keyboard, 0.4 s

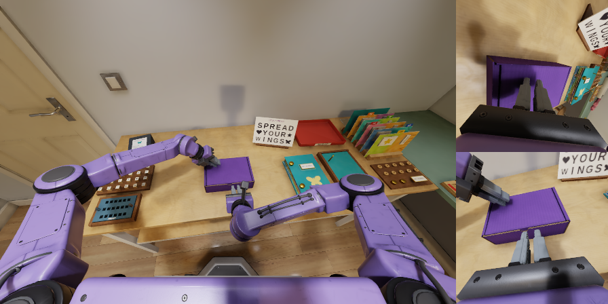R 33 599 293, -8 57 81, 99 0 10, 13. L -58 611 441, 56 81 16, 81 -58 8, 12. Base. Head 0 50. Camera 1501, 0 77 64, 100 0 0

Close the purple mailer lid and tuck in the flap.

R> s1 L> f1
